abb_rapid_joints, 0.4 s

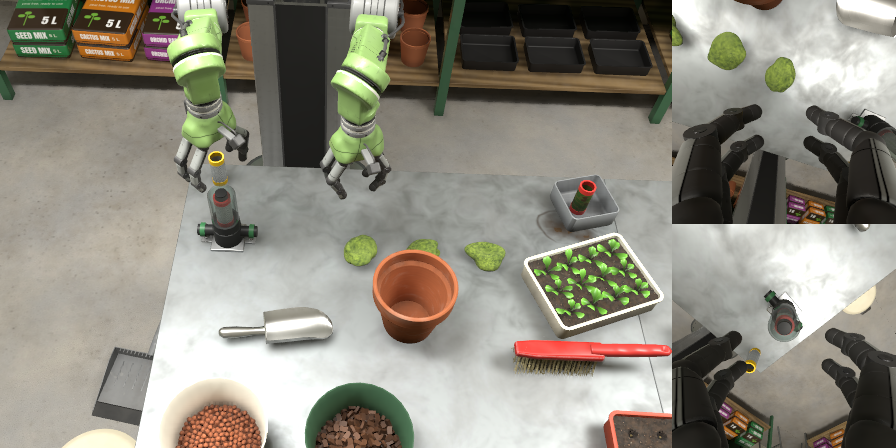R joints -10 22 58 38 105 165 154, 597 -104 1115, 0 0 -100, 77 -64 0, 85, tips 18 -51 146, 18 50 146, -18 50 146, -18 -50 146. L joints -5 16 67 30 120 147 -123, 596 157 1086, 0 0 -100, 37 -93 0, 44, tips 19 30 147, 18 -31 147, -18 -30 147, -18 30 147. Torso joints 816. Base. Camera 1457 144 2110, -60 -1 -80, -5 100 2
T_ROB_R: MoveAbsJ [-10.3,22.3,58.0,38.3,104.5,165.3,154.3], vmax, fine, tool0;
T_ROB_R: g_MoveTo 84.9;
T_ROB_R: Set_thumb [18.1,-50.6,146.1];
T_ROB_R: Set_index [18.4,50.3,146.3];
T_ROB_R: Set_middle [-18.4,50.1,146.4];
T_ROB_R: Set_ring [-18.4,-50.2,146.4];
T_ROB_L: MoveAbsJ [-4.6,16.1,66.7,29.9,120.2,147.3,-123.5], vmax, fine, tool0;
T_ROB_L: g_MoveTo 44.4;
T_ROB_L: Set_thumb [18.7,29.8,146.8];
T_ROB_L: Set_index [18.4,-30.6,146.9];
T_ROB_L: Set_middle [-18.4,-29.9,146.6];
T_ROB_L: Set_ring [-18.4,30.4,146.7];
Set_torso [815.8];
Set_base [0.0,0.0,0.0];

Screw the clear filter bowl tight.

Stop;
